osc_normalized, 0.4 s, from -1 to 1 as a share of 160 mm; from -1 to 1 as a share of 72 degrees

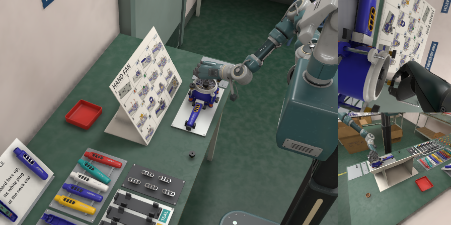R 465 -401 867, 54 -70 -48, 82 57 9, 9, tips 15 30 124, 15 64 125, 7 45 63, -10 42 56, -22 41 51. Base. Camera 181 906 1963, 21 -66 -72, -94 -35 5

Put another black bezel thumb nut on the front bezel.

[0.002, -0.002, -0.024, 0.000, 0.000, 0.000, 1.00, 0.000, 0.000, 0.000, 0.000, 0.000, 0.000, 0.000, 0.000, 0.000, 0.000, 0.000, 0.000, 0.000, 0.000, 0.000, 0.000, 0.000, 0.000]
